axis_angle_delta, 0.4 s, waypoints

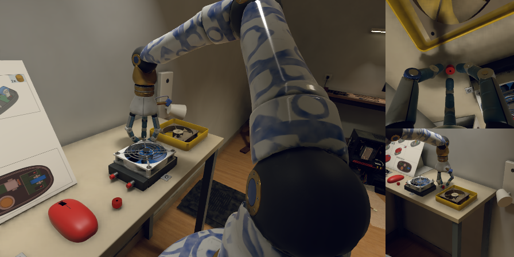R 450 -342 32, 0 0 -100, -46 89 0, 29, tips 0 -23 146, 20 11 146, -20 11 146. Base. Camera 132 204 342, 25 -89 -38, -94 -31 11

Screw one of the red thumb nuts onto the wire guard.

position: 0.0 0.1 -1.1; rotation: -0.51 -0.77 -0.39 0.2; gripper: 2.2; thumb: 0.0 0.4 0.0; index: -0.3 -0.2 0.1; middle: 0.4 -0.2 0.0
base: 0.0 0.0 0.0
